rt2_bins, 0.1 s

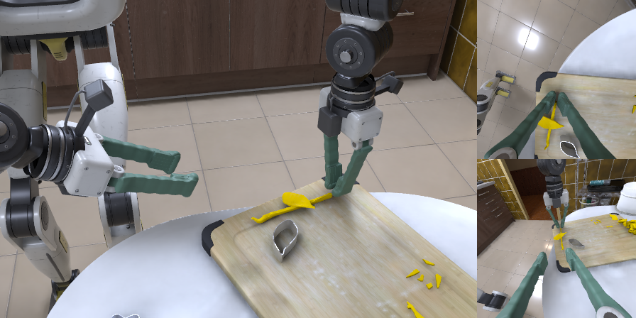R 547 221 902, -28 82 -50, 95 32 0, 40. L 484 486 790, 0 0 -100, 96 28 0, 5. Camera 1139 188 1374, -78 16 -61, 19 98 1

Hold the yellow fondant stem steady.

0 128 128 128 128 128 128 172 129 125 128 128 128 126 240
